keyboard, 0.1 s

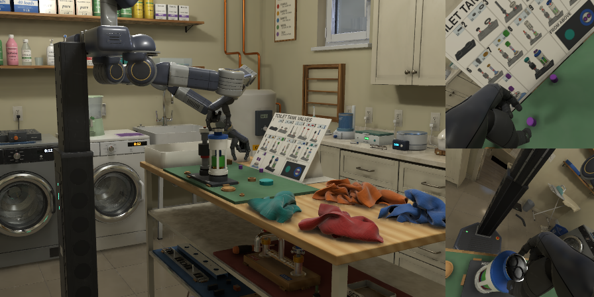R -20 213 1983, 0 100 0, -100 0 -4, 30, tips 15 16 124, 15 78 125, 7 44 72, -10 40 65, -21 39 58. L 81 384 2282, 0 100 0, -96 0 -30, 21, tips 15 -21 124, 15 -72 125, 6 -43 74, -10 -40 66, -22 -39 60. Base. Camera 451, 0 15 99, 100 0 0

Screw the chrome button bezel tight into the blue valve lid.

R> e12 x15 thumb 0 1 0 index -1 -1 1 middle 0 0 -2 ring 0 0 -2
